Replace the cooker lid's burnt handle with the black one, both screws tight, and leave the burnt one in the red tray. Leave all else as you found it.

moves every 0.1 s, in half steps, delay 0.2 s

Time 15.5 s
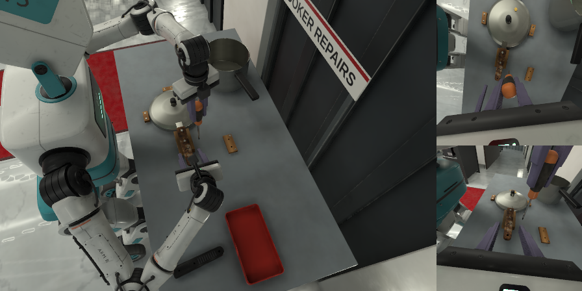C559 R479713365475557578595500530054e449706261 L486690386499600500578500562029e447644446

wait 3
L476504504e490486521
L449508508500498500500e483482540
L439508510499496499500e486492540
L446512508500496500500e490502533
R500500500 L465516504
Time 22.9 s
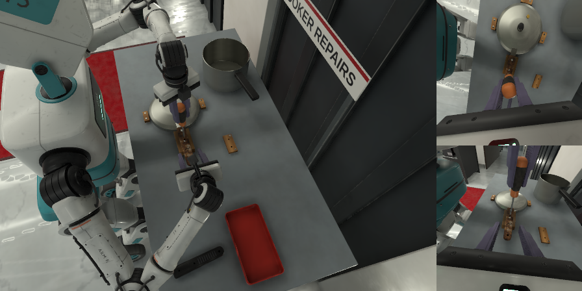C559 R479713365475557578595500530054e449706261 L472695388500600500577501564029e444645456

L500514500501452499500e496490504
L500504500500410500500
L500504500500390500500
L500504500500386500500
L500504500500384500500
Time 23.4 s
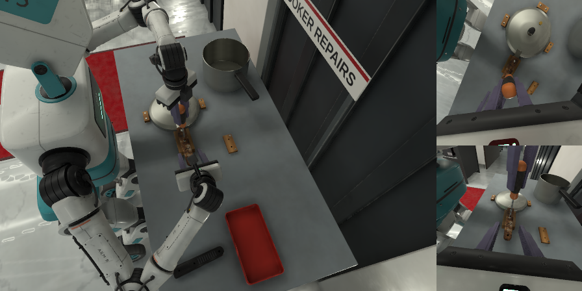C559 R479713365475557578595500530054e449706261 L472696388500600500550500587029e444643456

L500504500500384500500e490478501
L500504500500386500500
L500504500500386500500
L500504500499384499500
L500504500499384499500e489472500
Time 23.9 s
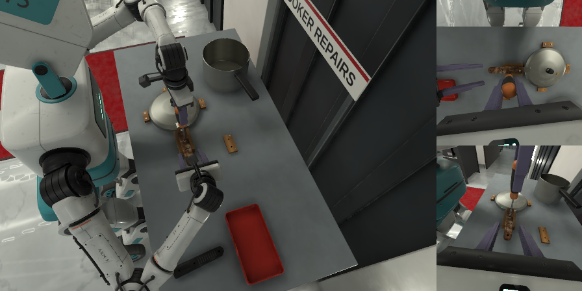C559 R479713365475557578595500530054e449706261 L472696388500600500447500585029e442638456

L501504499500386500500
L501504499500386500500
L500504500499386499500e484470496
L500504500500386497500
L500504500501384499500
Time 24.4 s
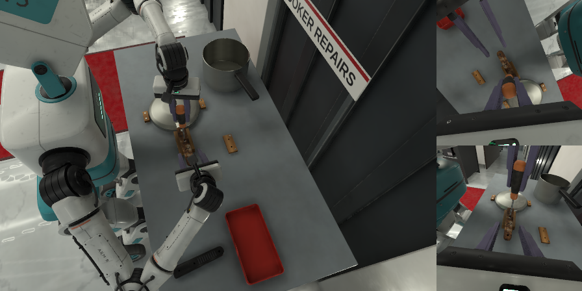C559 R479713365475557578595500530054e449706261 L472696388499600500400500493029e439631455

L503504500500384500500
L501504501500386500500
L500504500501386499500e480464486
L500504500501384499500
L500504500501384499500
